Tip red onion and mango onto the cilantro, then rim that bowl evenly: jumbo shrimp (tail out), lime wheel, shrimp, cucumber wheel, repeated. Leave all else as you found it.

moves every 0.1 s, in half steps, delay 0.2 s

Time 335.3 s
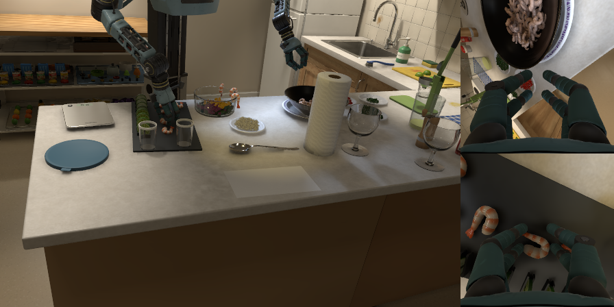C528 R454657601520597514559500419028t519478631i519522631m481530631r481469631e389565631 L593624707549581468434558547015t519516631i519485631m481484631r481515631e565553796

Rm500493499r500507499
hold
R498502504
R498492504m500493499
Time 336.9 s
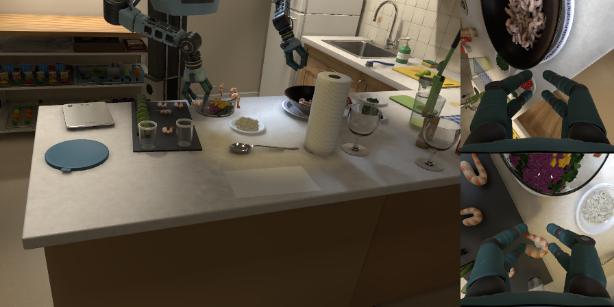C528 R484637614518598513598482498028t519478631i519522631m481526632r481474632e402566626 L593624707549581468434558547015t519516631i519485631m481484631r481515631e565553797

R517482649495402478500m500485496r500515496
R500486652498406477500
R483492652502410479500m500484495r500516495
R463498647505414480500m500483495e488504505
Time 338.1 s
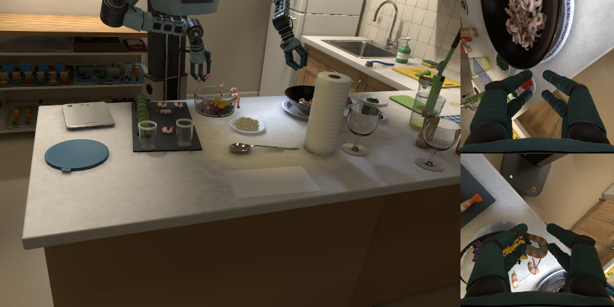C528 R480633669518592534530462587028t519478631i519522631m481525632r481475632e398567628 L593624707549581468434558547015t519516631i519485631m481484631r481515631e565553797

Rm500478492r500521493
hold
Rm500477492r500522493
Rm500477491r500522492
R497500501m500476491
Rr500523492
Rm500476491
R497500501m500475490r500524491
hold
Rm500474490r500525491
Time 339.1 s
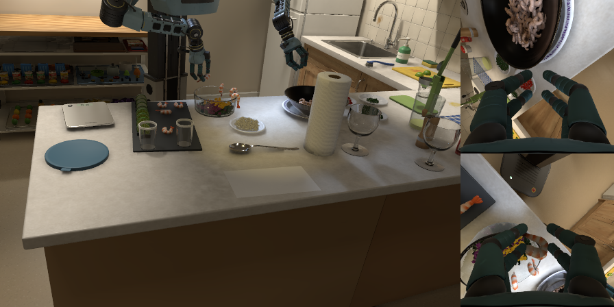C528 R480633669518592534530462587028t519478631i519522631m481525631r481475632e398567628 L593624707549581468434558547015t519516631i519485631m481484631r481515631e565553797

hold
Rm500506503r500495502
Rm500514506r500487505
Rm500515506r500486505
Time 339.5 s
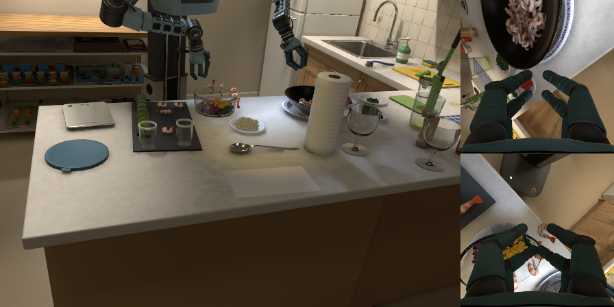C528 R480633669518592534530462587028t519478631i519522631m481506625r481493626e398567628 L593624707549581468434558547015t519516631i519485631m481484631r481515631e565553797

Rm500511503
Rr500494501
hold
hold
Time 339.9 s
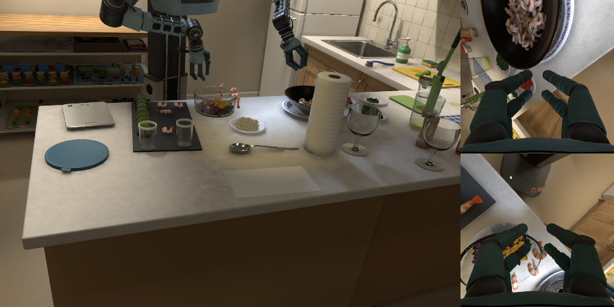C528 R480633669518592534530462587028t519478631i519522631m481521631r481479631e398567628 L593624707549581468434558547015t519516631i519485631m481484631r481515631e565553797

hold
hold
hold
hold
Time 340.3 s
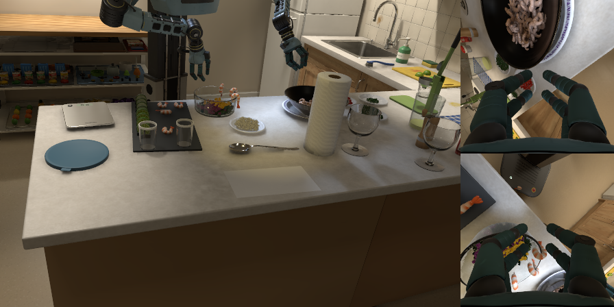C528 R480633669518592534530462587028t519478631i519522631m481522631r481478631e398567628 L593624707549581468434558547015t519516631i519485631m481484631r481515631e565553797

hold
R514496480497504501500t500492500i500508500m500508500r500492500
R531492455496510504500t500487500i500513500m500513500r500487500
R544490415490522506500
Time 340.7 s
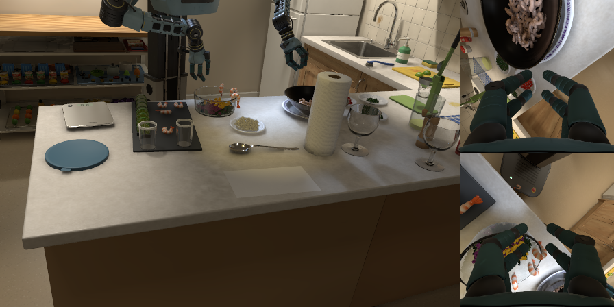C528 R480633668518592534531462587031t519476631i519523631m481523631r481476631e398567628 L593624707549581468434558547015t519516631i519485631m481484631r481515631e565553797

R543492383487530509500
R524498358483540512500
R500506348482544513500
R468514348480548517500
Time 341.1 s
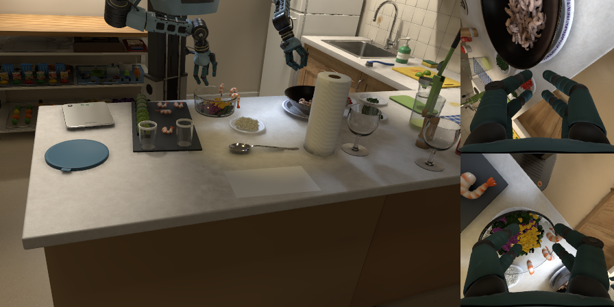C528 R487632651518595526545469584053t519465631i519534631m481534631r481466631e402567627 L593624707549581468434558547015t519516631i519485631m481484631r481515631e565553797

R440522354480550517500
R411532373481550520500
R387540395482550522500
R370550429484548523500
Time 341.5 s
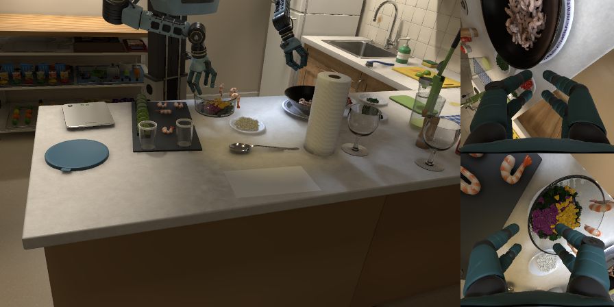C528 R480635626513598512569482570053t519465631i519535631m481535631r481465631e398563627 L593624707549581468434558547015t519516631i519485631m481484631r481515631e565553797

R363556461488544521500
R378552493489534517500
R405542516492524512500
R441528520496514507500
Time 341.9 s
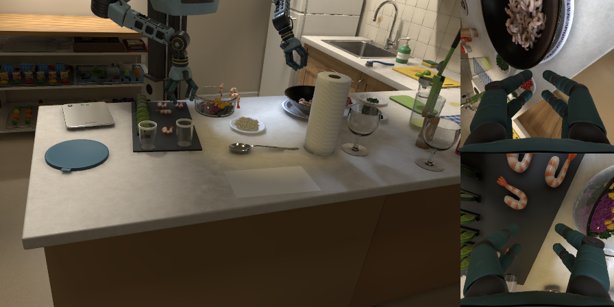C528 R458644616503600502586496550053t519465631i519535631m481535631r481465631e387559630 L593624707549581468434558547015t519516631i519485631m481484631r481515631e565553797

R469516514
R488506507
R494502504499500502500
hold
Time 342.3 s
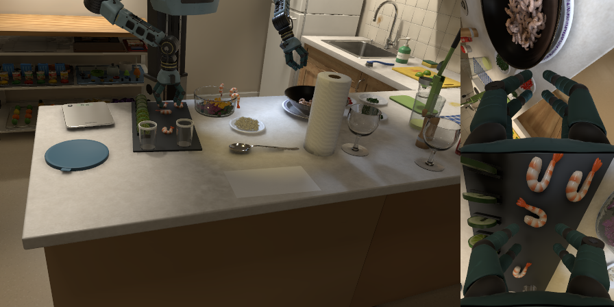C528 R451648619500600500589500545053t519465631i519535631m481535631r481465631e384557632 L593624707549581468434558547015t519516631i519485631m481484631r481515631e565553796

hold
hold
hold
R500516500500502500500
R500534500
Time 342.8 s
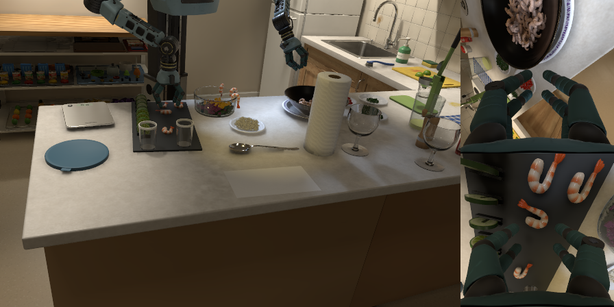C528 R450648619500600500589500545053t519465631i519535631m481535631r481465631e384557632 L593624707549581468434558547015t519516631i519485631m481484631r481515631e565553797

R500550500500504500500
R500552500e521522495
R500544500
R499532502
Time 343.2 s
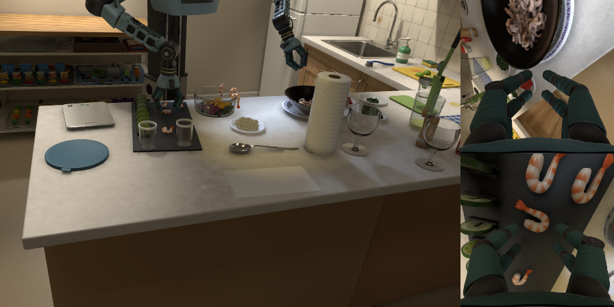C528 R451655619499600500590500543053t519465631i519535631m481535631r481465631e386561631 L593624707549581468434558547015t519516631i519485631m481484631r481515631e565553797

R497518501
hold
hold
hold
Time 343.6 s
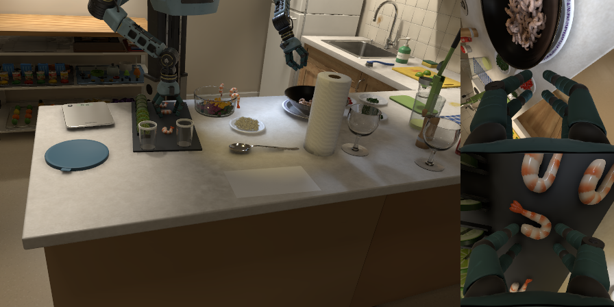C528 R451659618500600500590500543053t519465631i519535631m481535631r481465631e388562631 L593624707549581468434558547015t519516631i519485631m481484631r481515631e565553797

hold
Rt500512500i500488500m500488500r500512500
R499500502
Rt500512500m500489500r500511500
Rt500503499i500495499m500495499r500505499
Ri500495499
